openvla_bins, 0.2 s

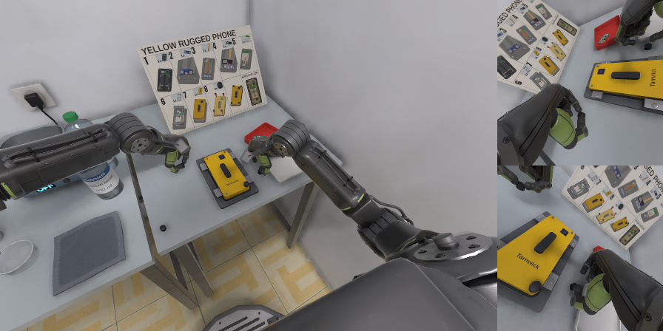R 32 4 682, 1 65 76, -48 -66 58, 13, tips 17 27 106, 17 67 108, 6 43 74, -10 41 66, -21 40 59. L -198 1 646, -1 69 72, -28 69 -67, 3, tips 17 -33 107, 18 -58 108, 7 -44 66, -10 -42 59, -21 -41 53. Base. Head -23 49. Camera 537, 0 -66 -76

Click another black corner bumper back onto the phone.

128 128 128 128 128 128 35 128 128 128 128 128 128 128 128 128 128 128 128 128 128 128 151 115 139 124 127 129 0 128 127 127 128 129 128 128 128 128 128 128 128 128 128 128 128 128 128 128 128
